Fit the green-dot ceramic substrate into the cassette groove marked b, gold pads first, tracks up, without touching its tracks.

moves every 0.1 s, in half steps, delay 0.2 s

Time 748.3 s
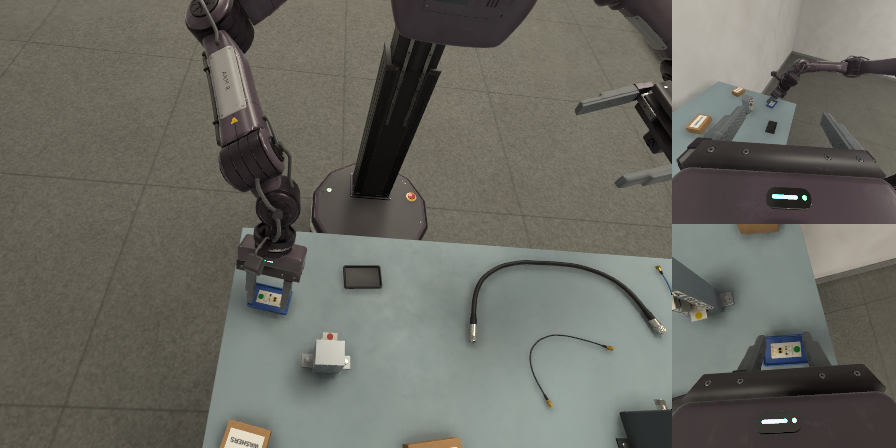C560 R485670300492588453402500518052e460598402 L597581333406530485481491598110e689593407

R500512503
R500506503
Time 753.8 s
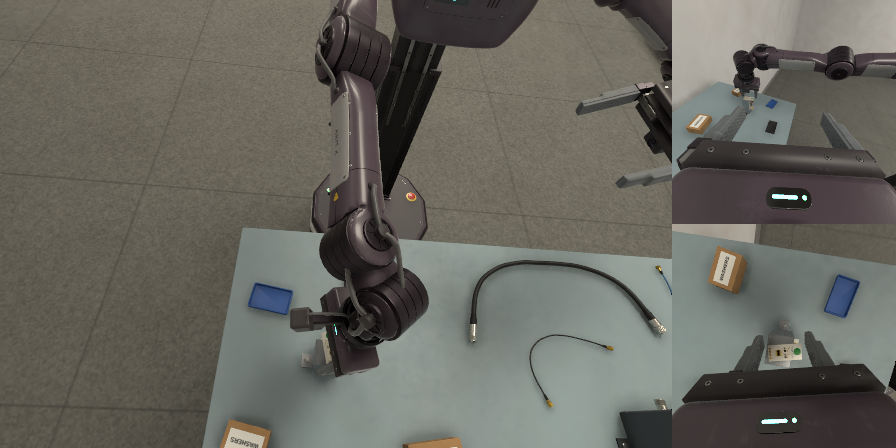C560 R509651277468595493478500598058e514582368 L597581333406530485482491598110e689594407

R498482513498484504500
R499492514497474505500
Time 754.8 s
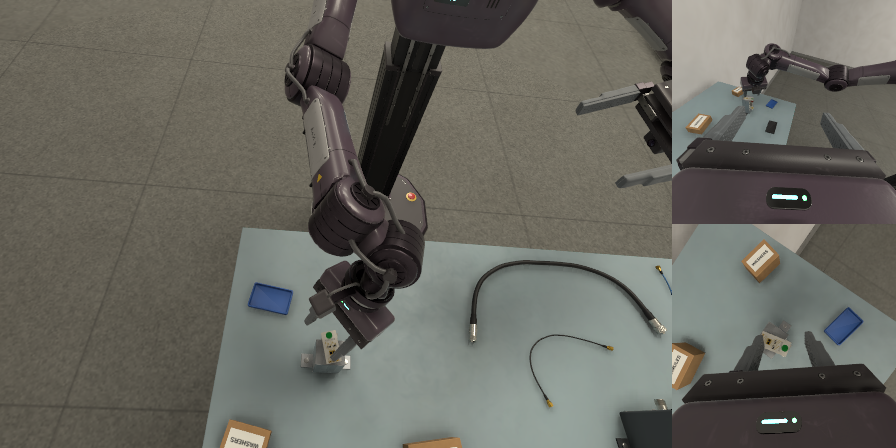C560 R510647281468589467430501571041e500601377 L597581333406530485482491598110e689594407

R499498511494464505500
R501498510493466504500
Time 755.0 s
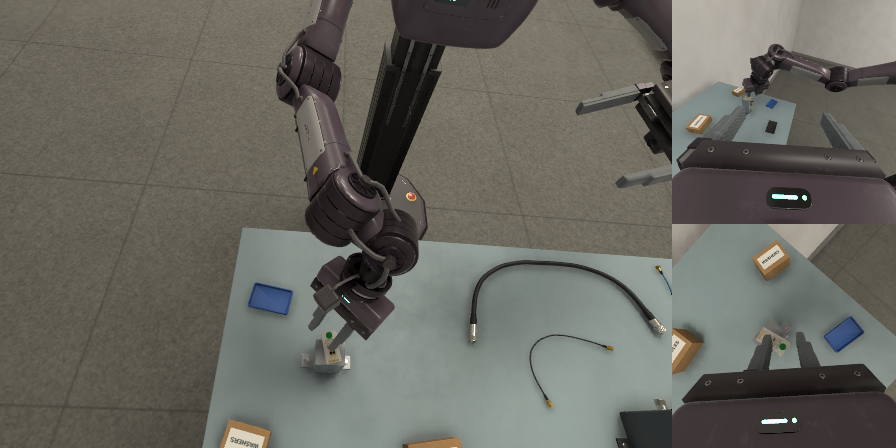C560 R511647282471587460420501561033e496603379 L597581333406530485482491598110e689594407

R501500510493466504500
R501500510493466504500
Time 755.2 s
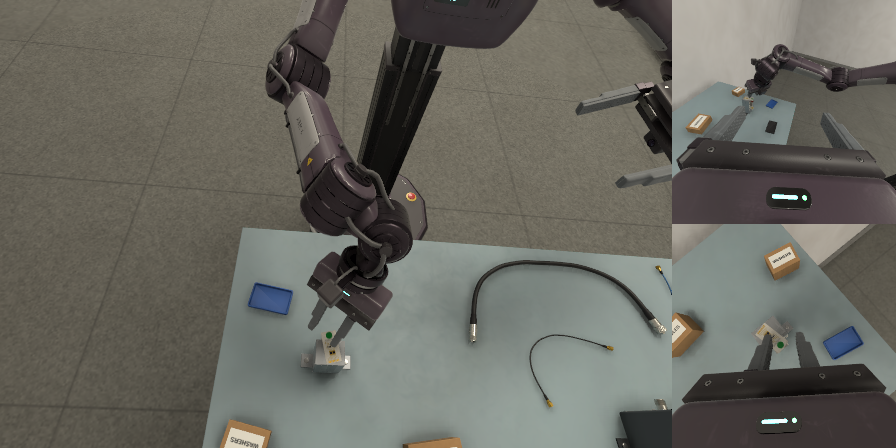C560 R511647283474586456415501552033e491605382 L597581333406530485482491598110e689594407

R501500510493466504500
R501500510491466502500
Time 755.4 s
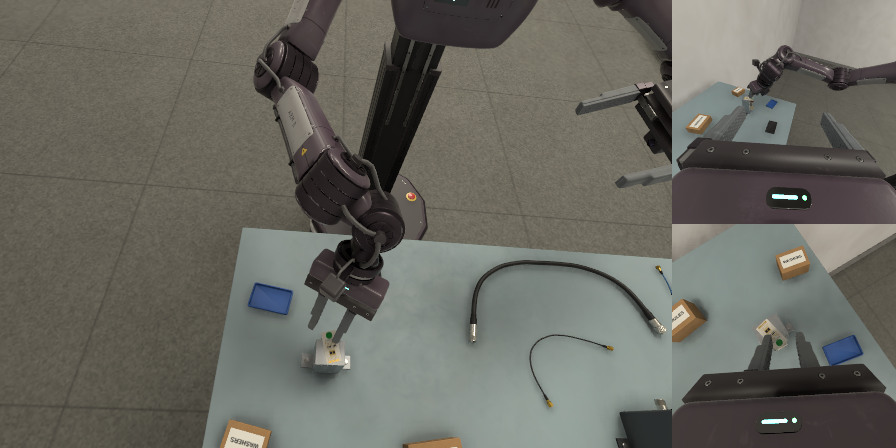C560 R511647283479584450409501540033e486605385 L597581333406530485482491598110e689594407

R501502510493464501500
R501502510492464499500
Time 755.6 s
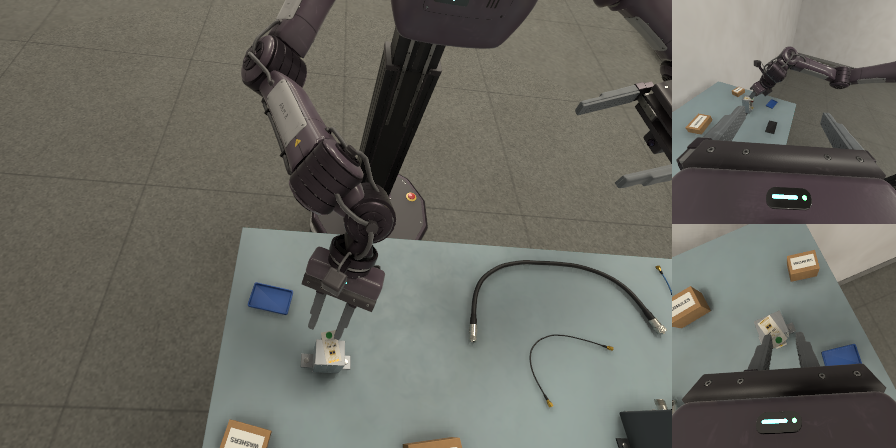C560 R511647284484582445404500528033e480605388 L597581333406530485482491598110e689594406

R502502509490466501500
R502502509490466501500
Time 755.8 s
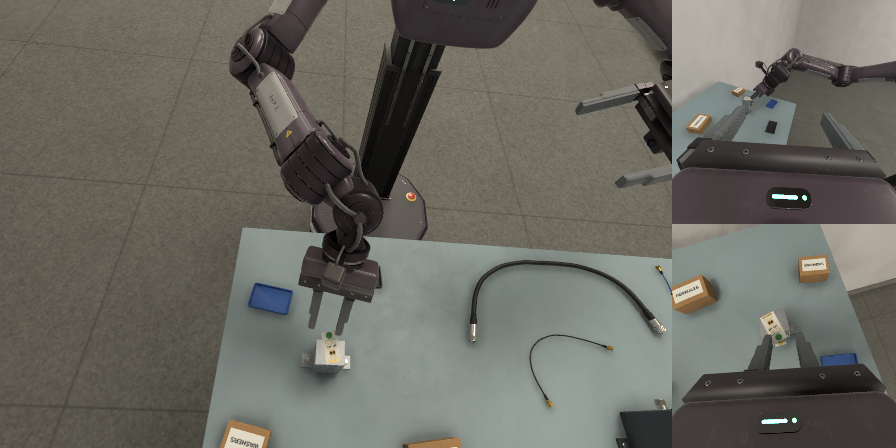C560 R511648285494580440401501511033e475604391 L597581333406530485482491598110e689594406

R502502509492466499500
R501504510492468499500
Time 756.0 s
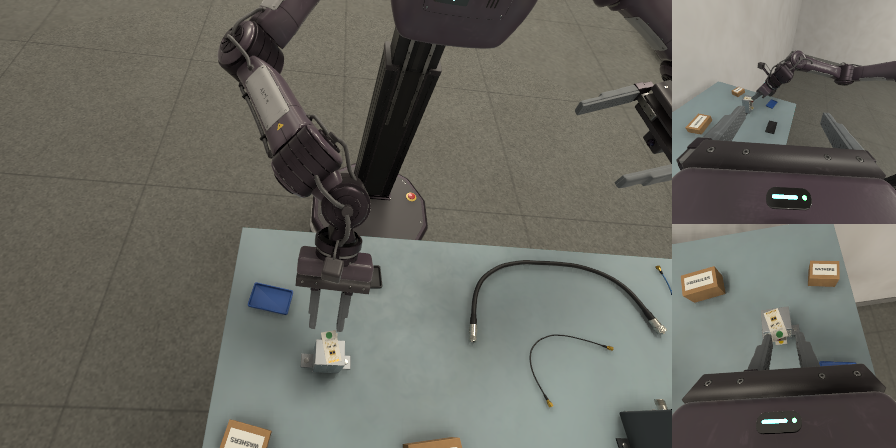C560 R512648286502578437400501498033e470604395 L597581333406530485482491598110e689594406

R502506506492472499500
R501508499494480500500
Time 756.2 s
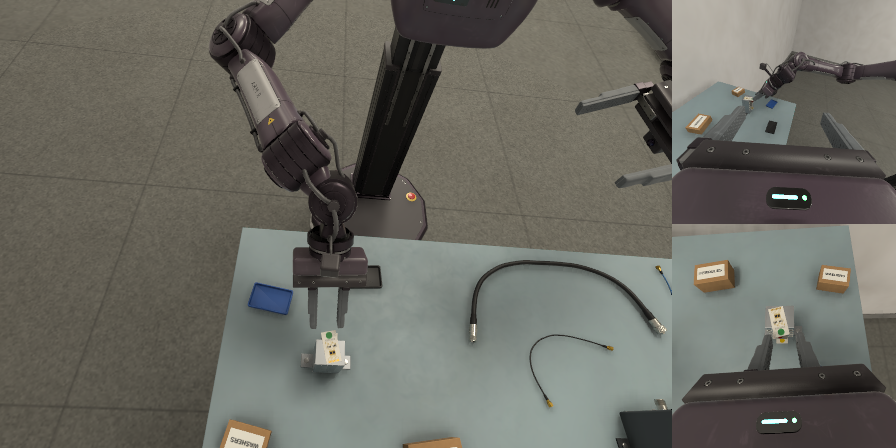C560 R512649287509576435401500486033e467603398 L597581333406530485482491598110e689594406

R503514492497490500500
R504516489
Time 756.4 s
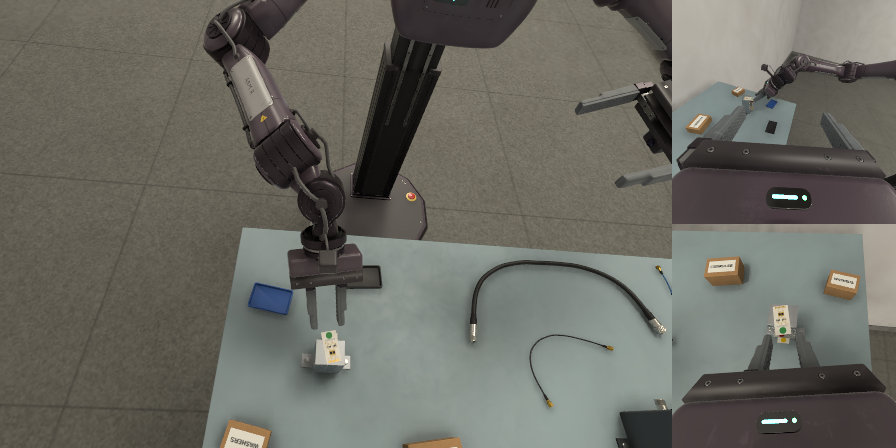C560 R512650286514575435402500479033e466602399 L597581333406530485482491598110e689594406

R502508493
R499500499500500500500
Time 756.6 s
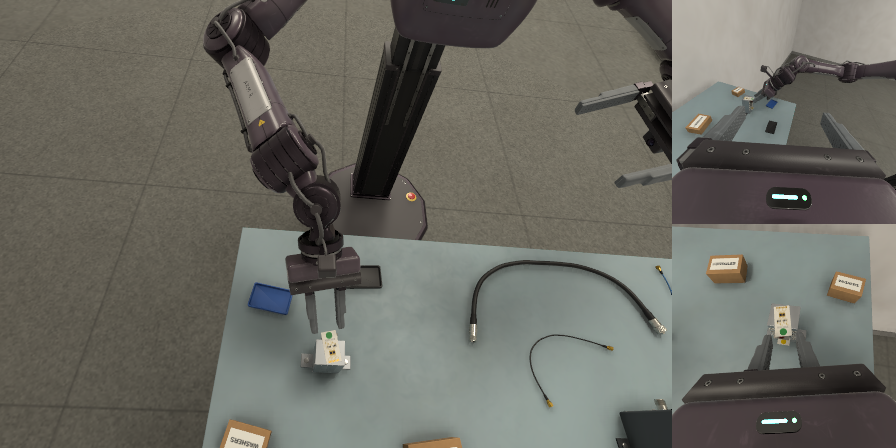C560 R513652285514575435402500479033e466603398 L597581333406530485481491598110e689594406

hold
hold
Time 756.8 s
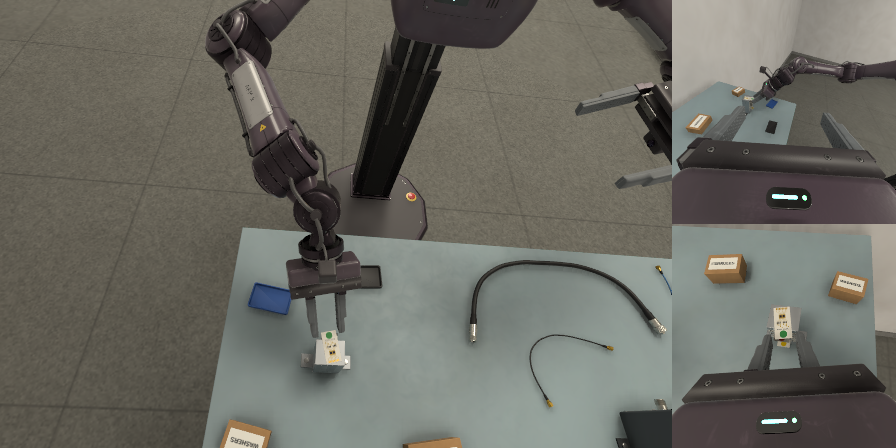C560 R513652284514575435402500479033e467603398 L597581333406530485482491598110e689594406

R501498501
R503500500500500500496
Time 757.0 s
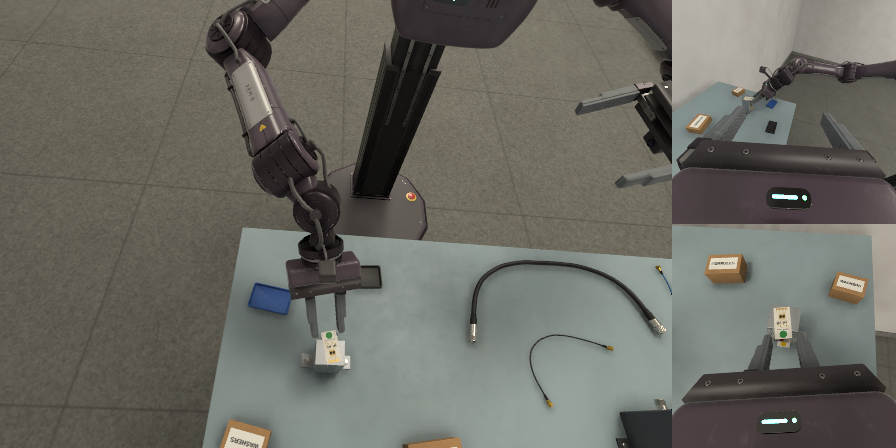C560 R513652284514575435402500479033e467603398 L597581333406530485482491598110e689594406

hold
hold
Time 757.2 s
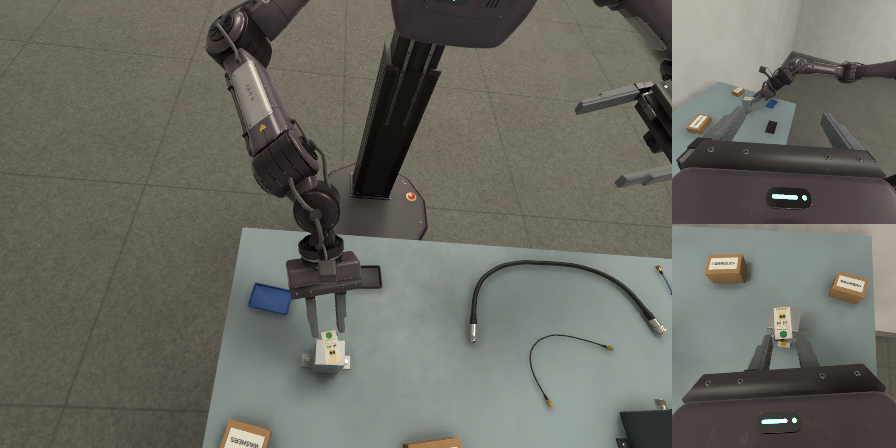C560 R513652284514575435402500479033e467603398 L597581333406530485481491598110e689594406

hold
hold
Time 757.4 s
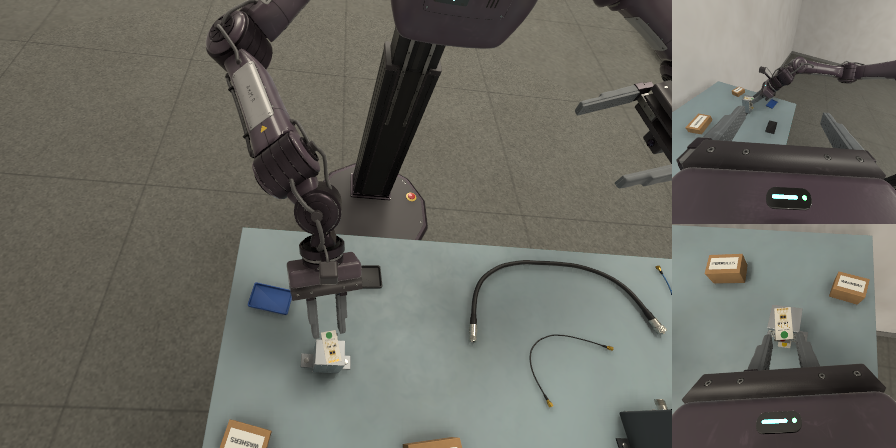C560 R513653284514575435402500479033e467603398 L597581333406530485481491598110e689594406

R499498501500500500496
hold
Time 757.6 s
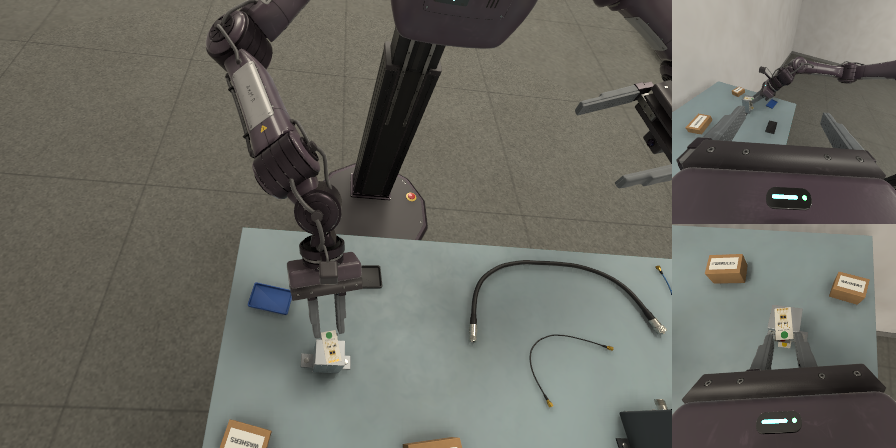C560 R513652284514575435402500479025e467603398 L597581333406530485482491598110e689594406

R500498503500500500496
hold
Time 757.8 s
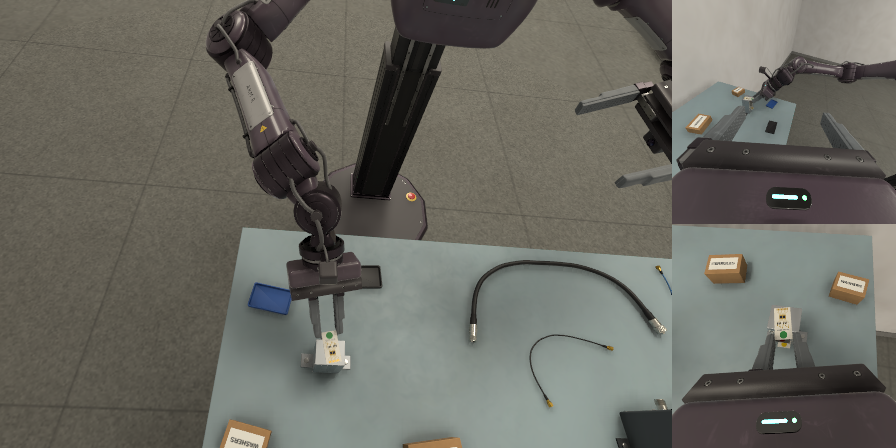C560 R513652284514575435402500479024e467603397 L597581333406530485482491598110e689594406

R500500503500500500496
R498498504
R500496516500506500500
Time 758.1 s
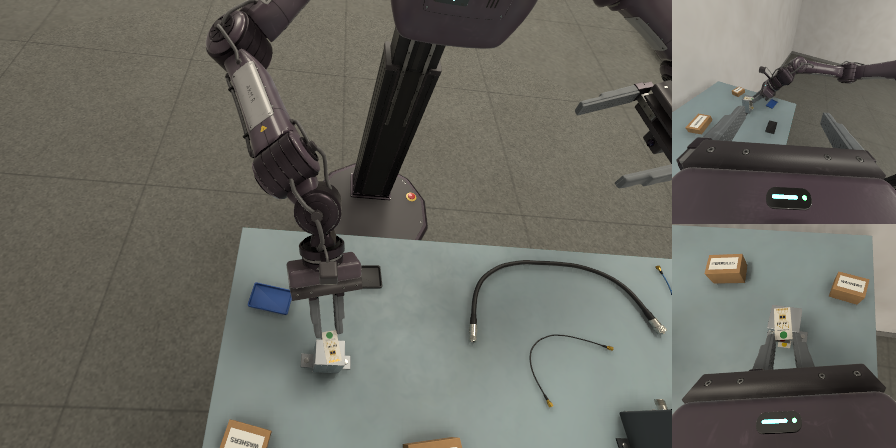C560 R513653284514575435402500479024e467603398 L597581333406530485482491598110e689594406

R501494528500512500500e498512515
R504496547499520499500
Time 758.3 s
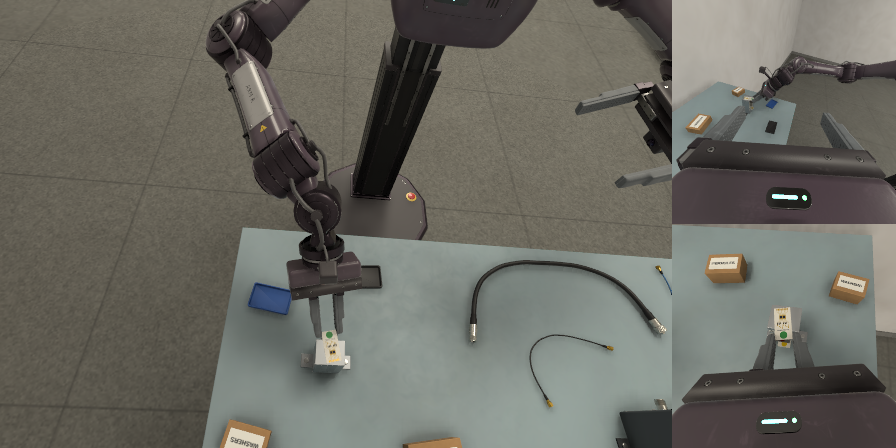C560 R513652286512575435402500482024e467603398 L597581333406530485482491598110e689594406

R505498560500526500500
R504508553499524501500
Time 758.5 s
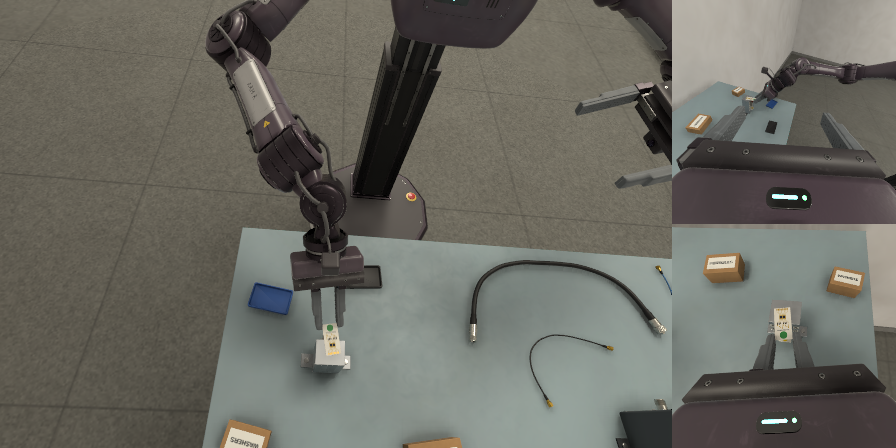C560 R514652292507575434400500490024e465605402 L597581333406530485482491598110e689594407

R505522539500518500500
R502536520500510500500
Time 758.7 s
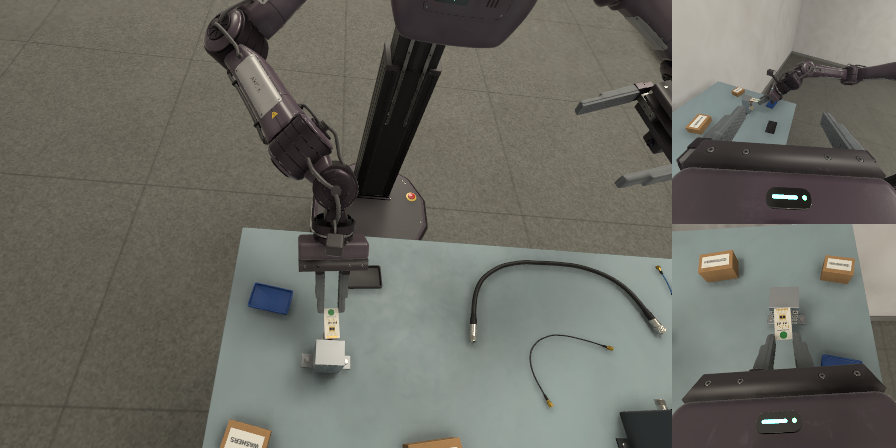C560 R514653296502574433400500497024e464606405 L597581333406530485482491598110e689594407

R500540503500504500500
R499528490
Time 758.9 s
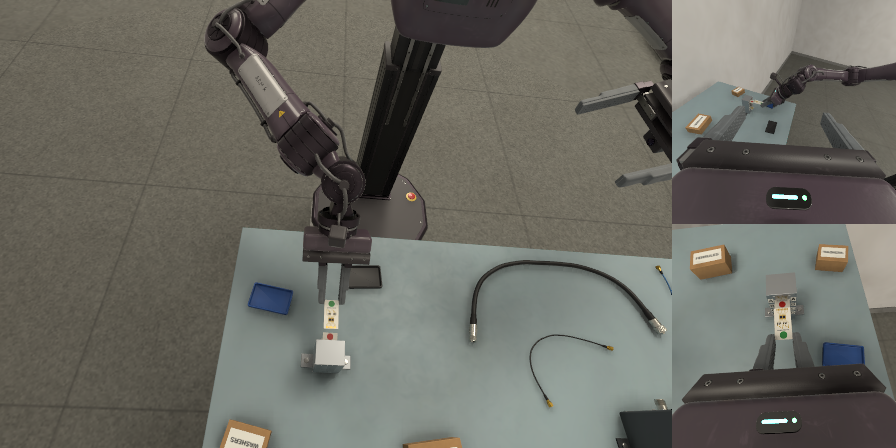C560 R514658298499575433400500502024e464607406 L597581333406530485482491598110e689594406

R500510484
R499498490
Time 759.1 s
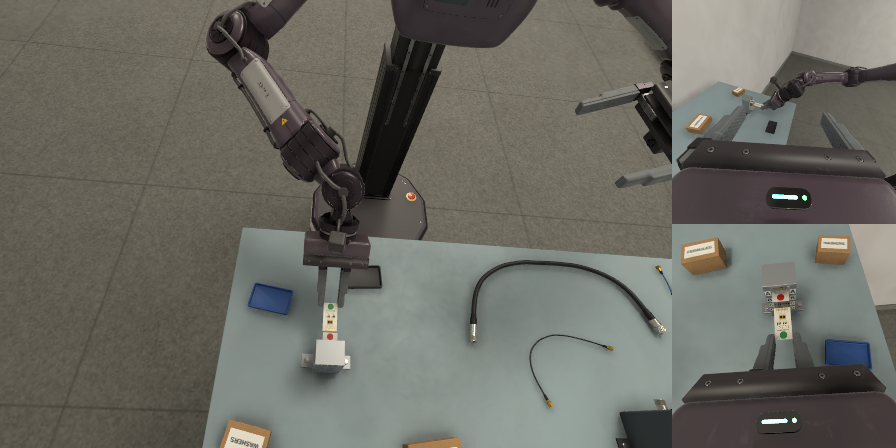C560 R514661297499575433400500502024e465608406 L597581333406530485482491598110e689594406

hold
hold
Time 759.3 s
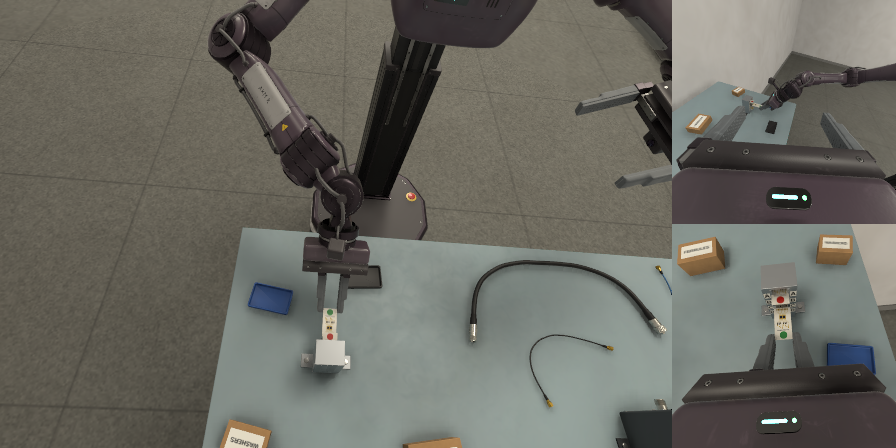C560 R514661296499575433400500502024e466608405 L597581333406530485482491598110e689594406

hold
R499500496
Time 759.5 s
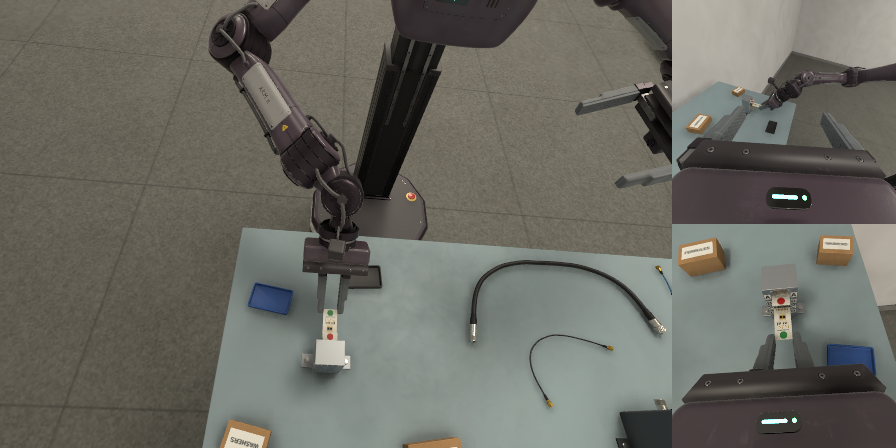C560 R514660296499575433400500502024e466608405 L597581333406530485482491598110e689594406

R499500490
R499498490499498501500
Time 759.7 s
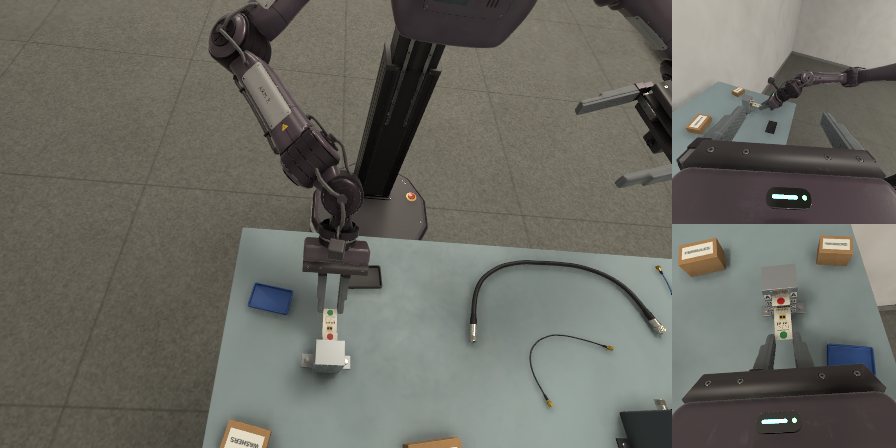C560 R514661295499575433400500502024e466608404 L597581333406530485482491598110e689594407

R499498493
R499498496
